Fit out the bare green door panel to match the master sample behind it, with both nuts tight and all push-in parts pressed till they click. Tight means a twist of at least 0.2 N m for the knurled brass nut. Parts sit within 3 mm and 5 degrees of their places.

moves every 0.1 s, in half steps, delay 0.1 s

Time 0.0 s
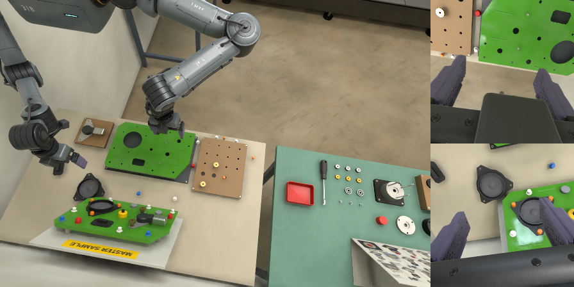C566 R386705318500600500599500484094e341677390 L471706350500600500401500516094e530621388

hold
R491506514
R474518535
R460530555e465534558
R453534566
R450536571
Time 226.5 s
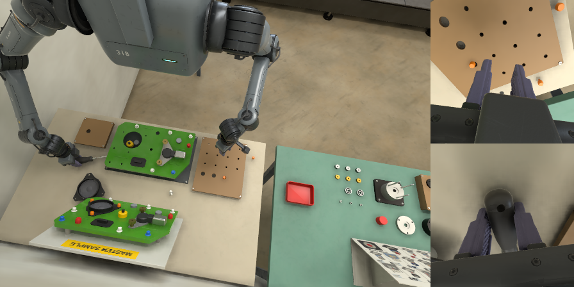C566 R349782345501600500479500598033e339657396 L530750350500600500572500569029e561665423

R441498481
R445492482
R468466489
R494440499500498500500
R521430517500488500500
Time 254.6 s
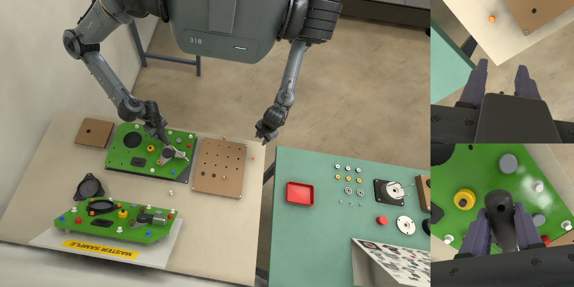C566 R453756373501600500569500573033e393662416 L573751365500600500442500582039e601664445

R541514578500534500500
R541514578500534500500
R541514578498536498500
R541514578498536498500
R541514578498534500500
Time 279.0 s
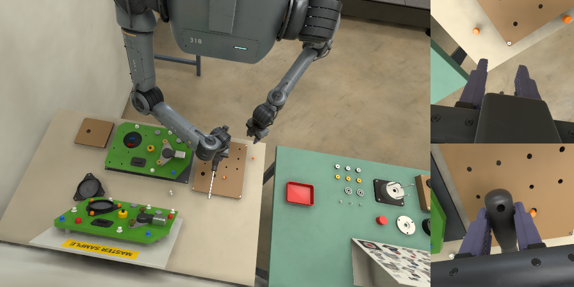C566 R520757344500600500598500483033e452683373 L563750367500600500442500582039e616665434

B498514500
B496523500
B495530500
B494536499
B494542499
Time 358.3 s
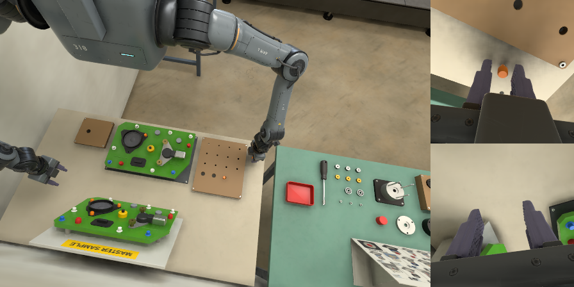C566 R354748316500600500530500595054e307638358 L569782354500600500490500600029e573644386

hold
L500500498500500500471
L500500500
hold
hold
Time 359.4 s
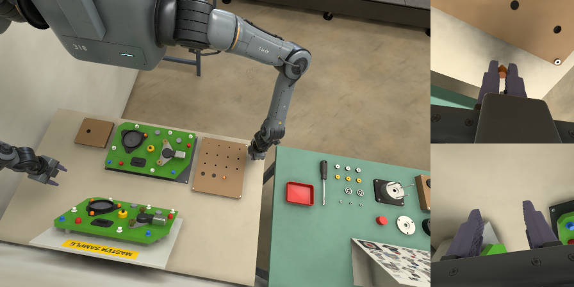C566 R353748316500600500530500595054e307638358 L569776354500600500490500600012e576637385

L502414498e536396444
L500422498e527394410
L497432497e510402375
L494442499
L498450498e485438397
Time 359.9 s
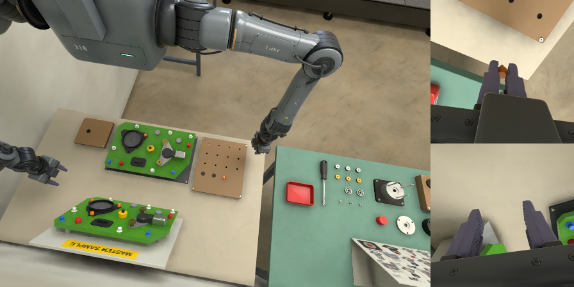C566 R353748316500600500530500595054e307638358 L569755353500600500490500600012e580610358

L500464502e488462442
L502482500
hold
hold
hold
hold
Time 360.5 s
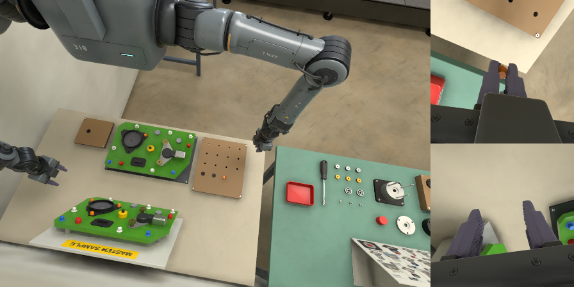C566 R354748316500600500530500595054e307638358 L569750354500600500490500599012e578605351

Re499516514
Re501530525
Re502532527
R500500498e505530526
Re507532526
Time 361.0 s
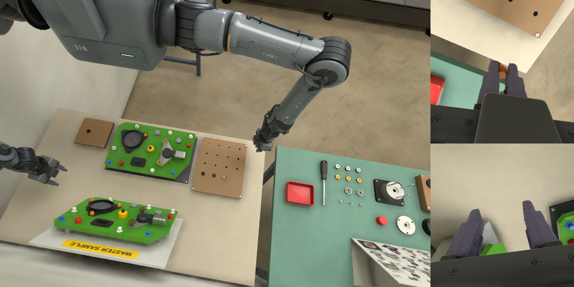C566 R353748316500600500530499595054e308643362 L569750354500600500490500600012e578605350

Re509532526
Re511532527
Re511532527
Re513534525
hold
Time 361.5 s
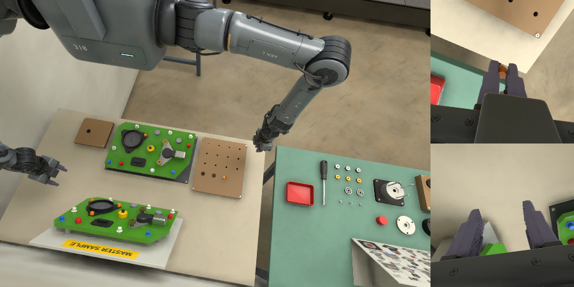C566 R354748316500600500530500595054e311654371 L569751354500600500490500600012e578605351

Re504510509
hold
hold
hold
hold
Re505508507
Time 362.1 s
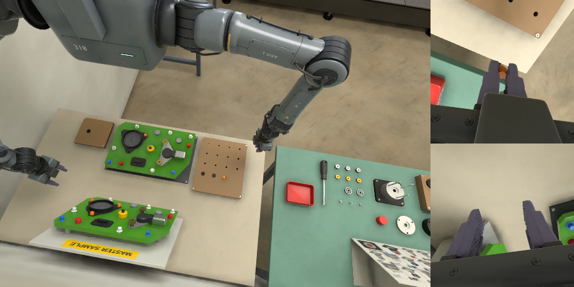C566 R354748316500600500530500595054e312655372 L569750354500600500490500600012e578605351

Re511522517
Re516530522
Re520532523
Re524532523 L500500500
Re526532522
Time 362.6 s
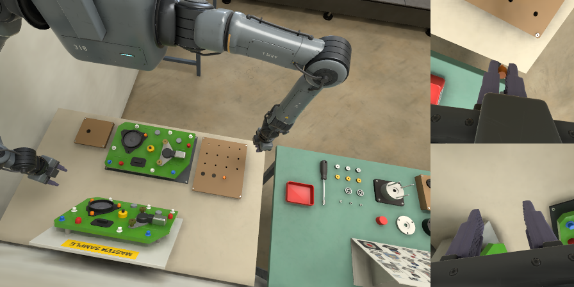C566 R354748316500600500530500595054e315661376 L569750354500600500490500600012e578605351

Re523528517
hold
R500500500
hold
hold
L466500507500504500500e509506516
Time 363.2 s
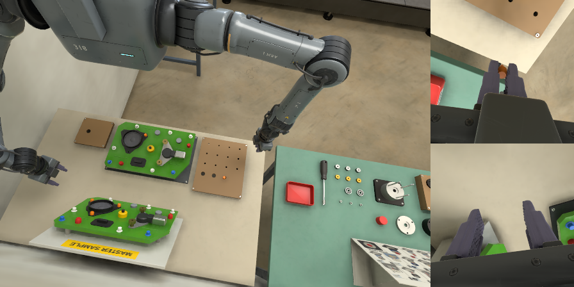C566 R354748316500600500530500595054e320667379 L569751354500600500490500600012e578605351

L430502514500506500500e513514537
L406504517500508500500e514526548
L400504518500508500500e510536551
L396502517500508500500e508546551
L396502519500510500500e503554554
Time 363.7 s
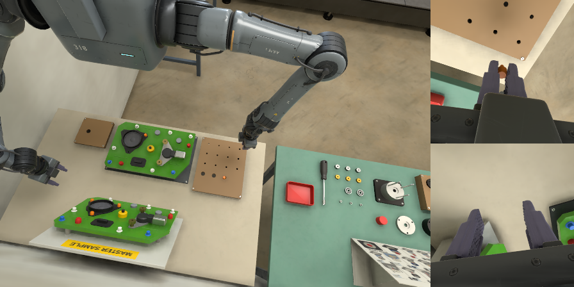C566 R354748316500600500530500595054e320667379 L551751357500600500496500600012e581611361

L396504517500510500500
L396504517500508500500
L396504519500508500500
L396502519500510500500
L396502519500510500500
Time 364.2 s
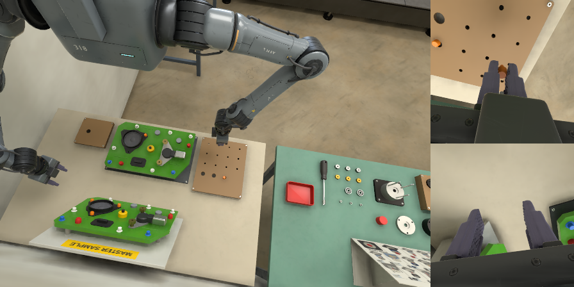C566 R354748316500600500530500595054e320667379 L522752362500600500504500600012e579630377

L398504519500508500500
L398504519500508500500
L396502519500510502500
L398502517500510502500
L398504517500508500500
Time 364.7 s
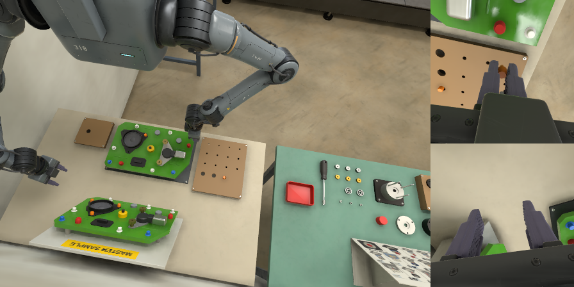C566 R354748316500600500530500595054e320667379 L490753368500600500515500599012e564657390

L398504517500508500500
L398502517500508500500
L398502517500508500500
L396502519500510500500
L395502521500510500500
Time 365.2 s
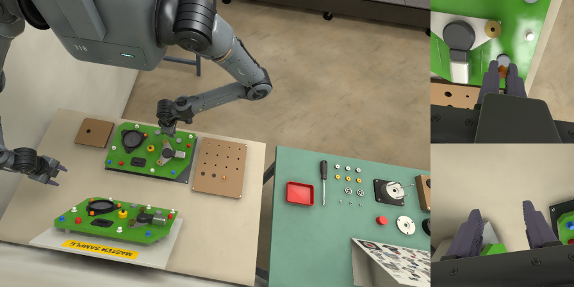C566 R354748316500600500530500595054e320667379 L461754372500600500523500597012e545676381

L398504519502510500500
L398504519502508502500
L397502521500508502500
L396502519500510500500
L396502517500510500500
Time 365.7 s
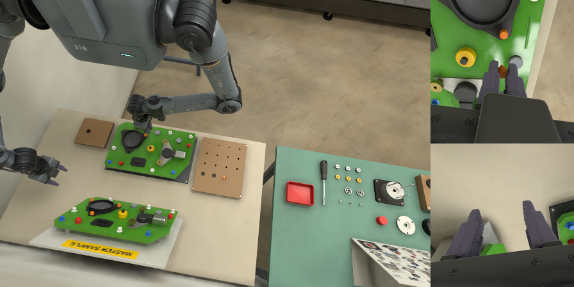C566 R354748316500600500530500595054e320667379 L433754377500600499532501595012e519688377

L398504519500508500500
L400508518500508500500
L408520517502508500500
L423532514502508502500
L458536507500506502500
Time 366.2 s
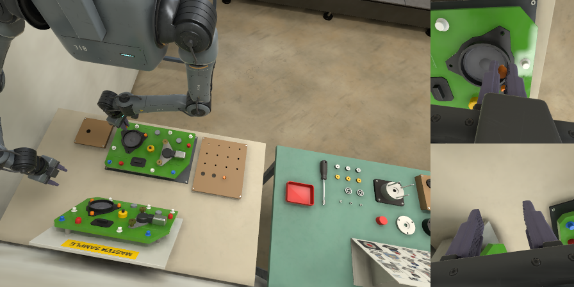C566 R353748316500600500530500595054e320667379 L407757382501600500539500592012e497690377

L487532501
L500520500
hold
hold
hold
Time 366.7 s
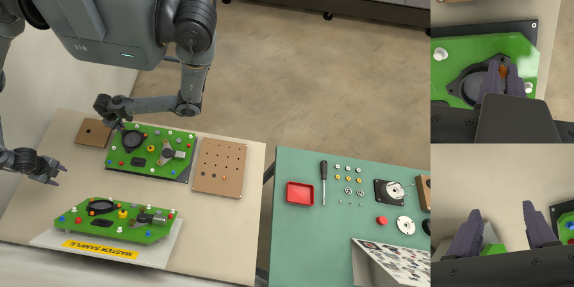C566 R354748316500600500530500595054e320667379 L401764383500600500541500591012e490690376

L502510500
L502518500
L502518500
L500516500
L500514500
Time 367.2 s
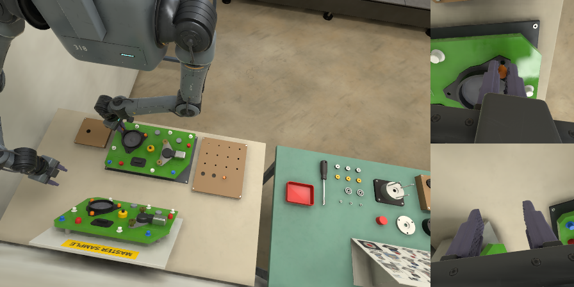C566 R354748316500600500530500595054e320667379 L402767383500600500541500591012e490690376

L500512500
L500510500
L500512500
L500512500
L502510500
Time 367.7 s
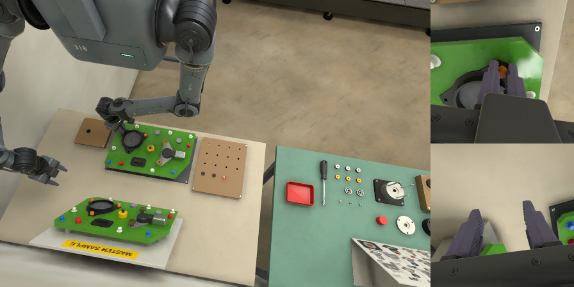C566 R354748316500600500530500595054e320667379 L402770383500600500541500591012e488690375

L502510500
L502512500
hold
hold
L502506500500500498517
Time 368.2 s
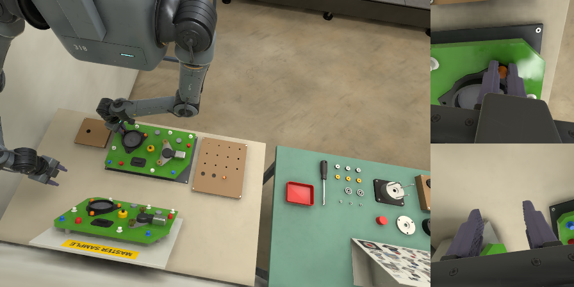C566 R354748316500600500530500595054e320667379 L402771383500600500541500591012e488690375

L502500500
hold
hold
hold
hold
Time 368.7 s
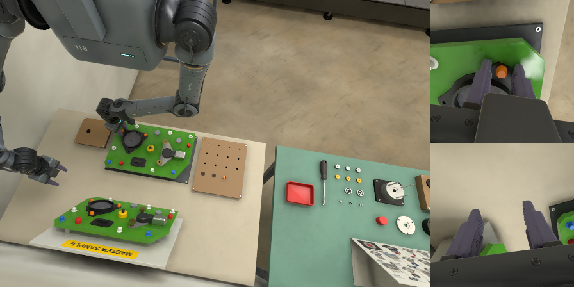C566 R354748316500600500530500595054e320667379 L402771383500600500541500591029e488690375

hold
L500494498
L505466497500498500500
L516440493500496500500
L543442482500492500500
L568456469500490500500
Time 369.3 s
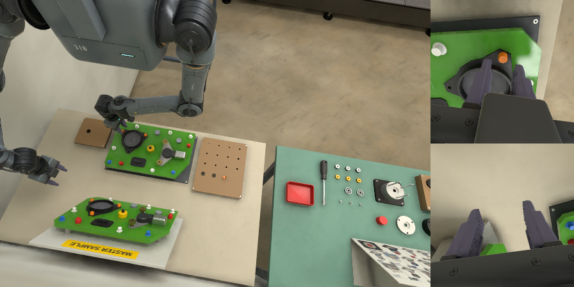C566 R353748316500600500530500595054e320667379 L406761381500600500538500592029e495690376

L586476461500490500500
L593492458500490500500
L595502459500490500500
L593504458500490500500
L593504458500490498500
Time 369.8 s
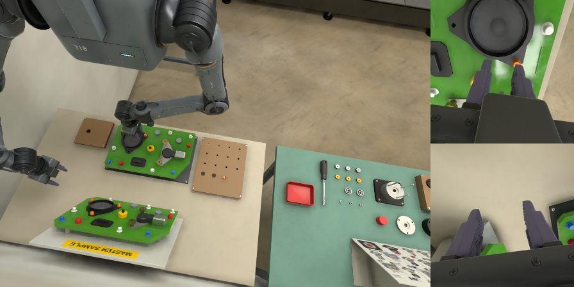C566 R354748316500600500530500595054e320667379 L429758371500600500530500595029e515689378

L592504460500490500500
L592504460498490500500
L595504459498490500500
L591504458500490500500
L590504460500490500500
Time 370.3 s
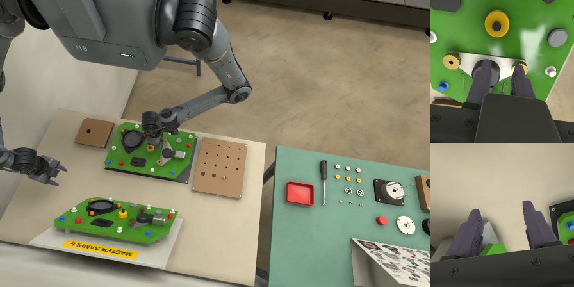C566 R354748316500600500530500595054e320667379 L455759360500600500521500598029e535681388

L591504458500490500500
L593502456498490498500
L593502458498490498500
L593504456500490500500
L593504456500490500500
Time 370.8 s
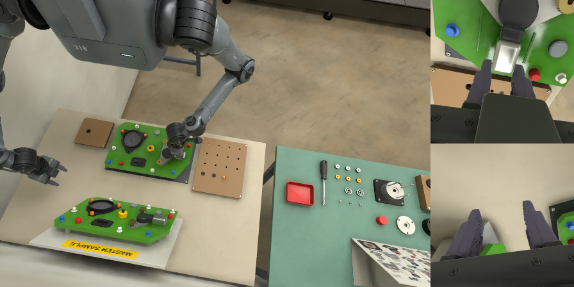C566 R354748316500600500530500595054e320667379 L480760348500600500511500599029e538674407

L593504458498490498500
L595502457498490498500
L595502459500490500500
L593504458500488500500
L591504458500488498500
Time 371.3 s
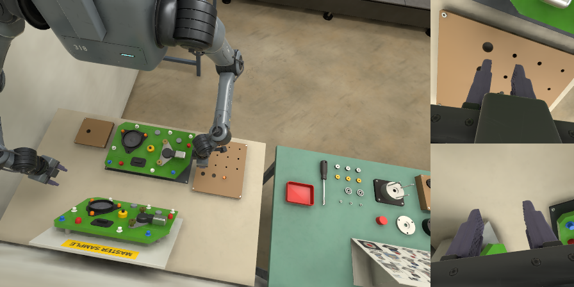C566 R353748316500600500530500595054e320667379 L509761336499600500500500600029e527677412

L591510458500490498500e504514462
L586522461500490500500e517508461
L572542468500492500500e526502465
L552556476500492498500
L525552489
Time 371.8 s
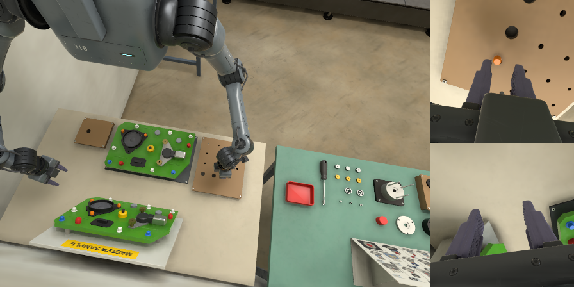C566 R354748316500600500530500595054e320667379 L529768327500600500492500600029e530679403

L507536497498498500500
L502518502
L500506502
hold
hold
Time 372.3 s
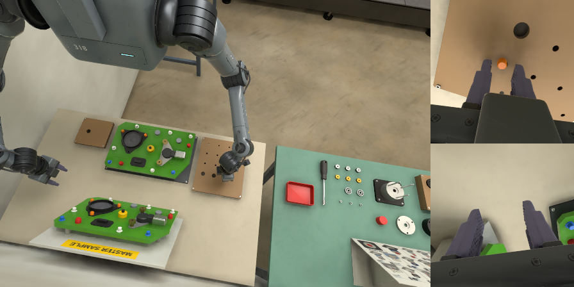C566 R354748316500600500530500595054e320667379 L531775326500600500490500600029e533679401

L500504500
L498512500
L498516500
L500518500
L500516500
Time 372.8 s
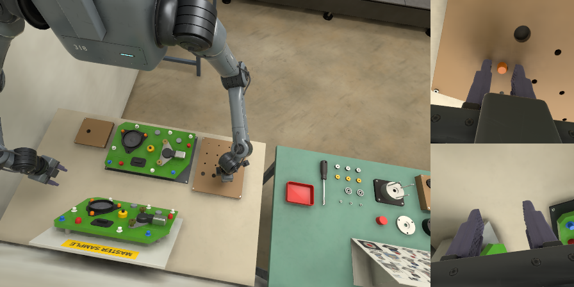C566 R354748316500600500530500595054e320667379 L531778326500600500490500600029e533679400

L500510500
L500506500
hold
hold
hold
L500500500500500500471
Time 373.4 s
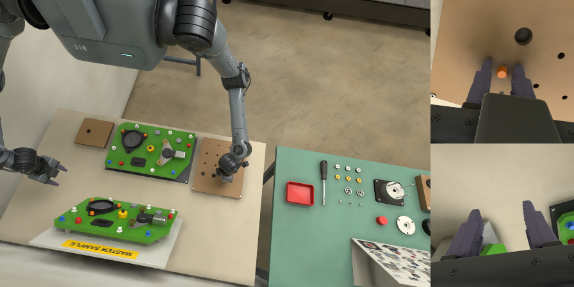C566 R354748316500600500530500595054e320667379 L531780326500600500490500600029e534679399

hold
hold
hold
hold
hold
L496482501500496500500
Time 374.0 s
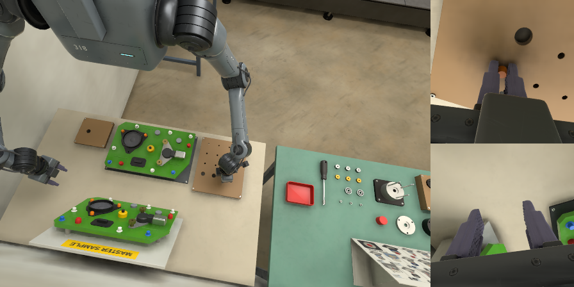C566 R354748316500600500530500595054e320667379 L531780326500600500490500600012e534679399

L489452502500492500500
L468438507500488500500
L439446516502482500500
L416462521502478500500e435512535
L405476525502476500500
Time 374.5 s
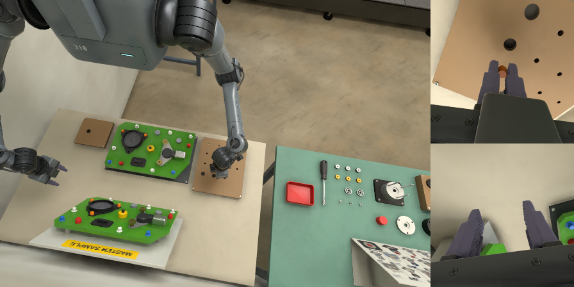C566 R354748316500600500530500595054e320667379 L518767329500600500477500597012e523681407

L400484526500476500500
L401488524500476500500
L403488524500476500500
L401488524500476500500
L403488524500478502500
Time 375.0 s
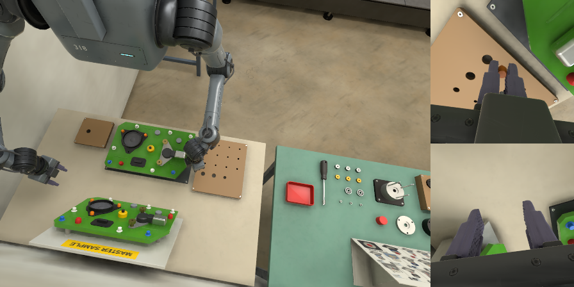C566 R353748316500600500530500595054e320667379 L493763335500600500457500590012e519679413

L401488524500478502500
L401488524500476500500
L401488524500476500500
L401488524500478502500
L402490526500478502500
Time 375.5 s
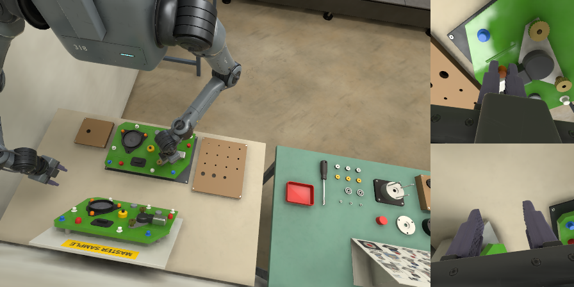C566 R354748316500600500530500595054e320667379 L463759342500600500436500577012e526681403

L403488524500478500500
L401488524500476500500
L400488526502476502500
L402488526502478502500
L400488526500478500500
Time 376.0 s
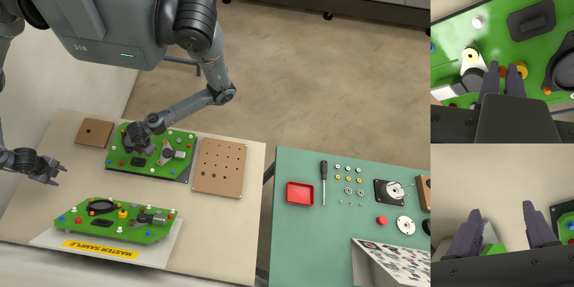C566 R354748316500600500530500595054e320667379 L439757349500600500421500562012e521686389

L401492524500478500500
L407504523500478500500
L420524522500478500500
L442536514500482502500
L474536507502490502500
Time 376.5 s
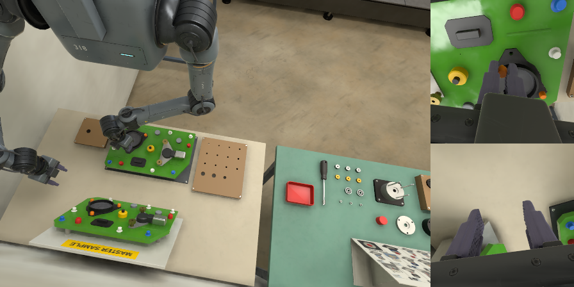C566 R353748316500600500530500595054e320667379 L413760355500600499409501542012e499690378

L495526503
L502512500
hold
hold
L500500500
L500506500
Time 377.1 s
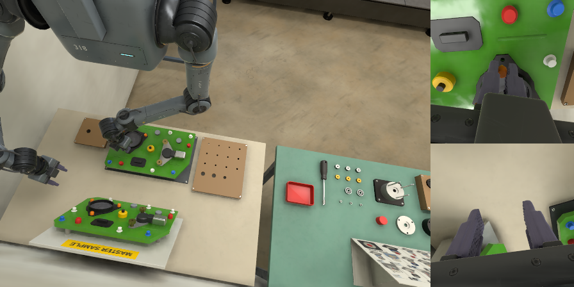C566 R354748316500600500530500595054e320667379 L412763355500600500409500541012e497690380

L498514500
L498518502498500500500
L500518502
L500514500
L500512500
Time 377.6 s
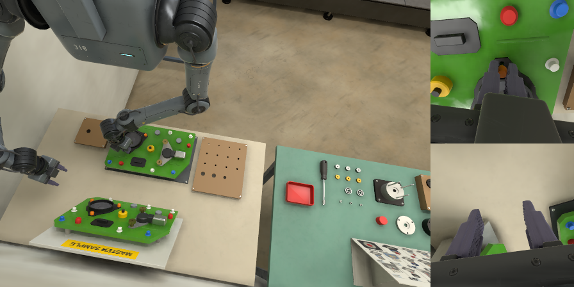C566 R354748316500600500530500595054e320667379 L412767355500600499409500541012e496690380

L500510500
L500510500
L500512500
L500512500
L500510500
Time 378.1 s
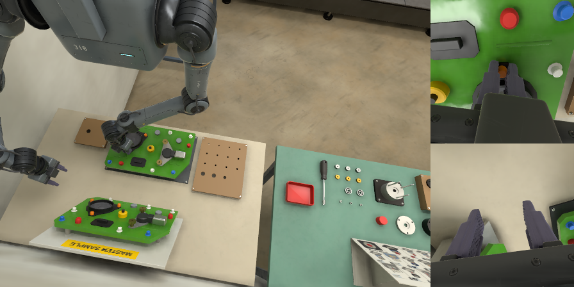C566 R354748316500600500530500595054e320667379 L412771355500600499409500541012e495690380

L500510500
L500510500
hold
hold
L500506500500500500540
L502500500500500500540
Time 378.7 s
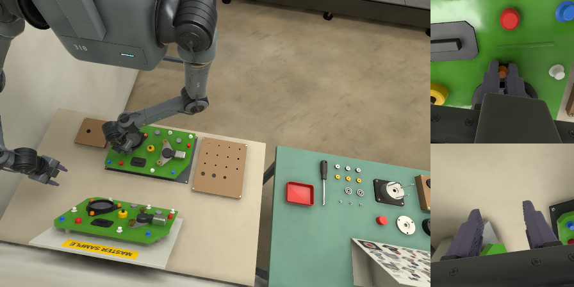C566 R354748316500600500530500595054e320667379 L412771355500600500409500541012e495690380

L502500500500500500540
L502500500500500500540
L500500500500500500540
L500500500500500500531
hold
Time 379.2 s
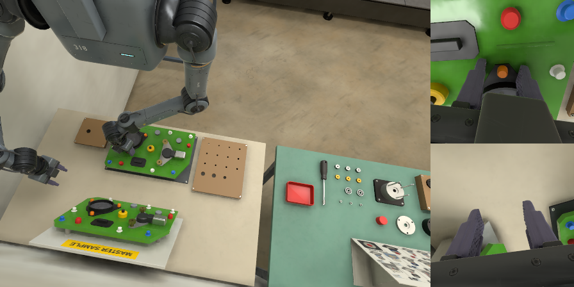C566 R354748316500600500530500595054e320667379 L412771355500600500409500541051e495690380

L500494500
L501470506
L503444515
L506428532
L508422551
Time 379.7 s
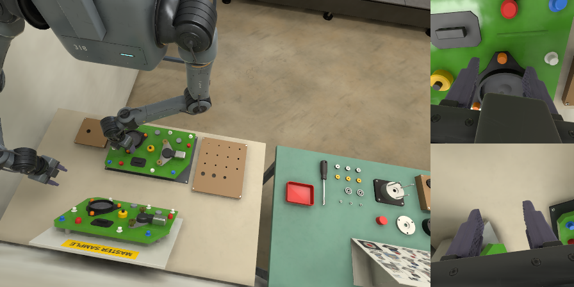C566 R354748316500600500530500595054e320667379 L413763358500600499409500541060e498690380

L509426561
L511432562
L510446549
L505462534
L502480519
